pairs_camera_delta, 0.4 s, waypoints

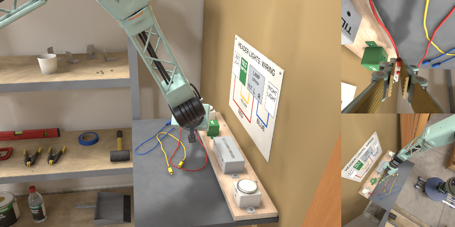R 101 47 1233, 16 18 97, -98 -8 17, 11. Camera 689, 0 -89 -46

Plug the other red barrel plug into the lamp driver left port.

position x=-9 y=+6 z=-52 rotation rx=-0.3 ry=+21.7 rz=+11.6 grip=-11
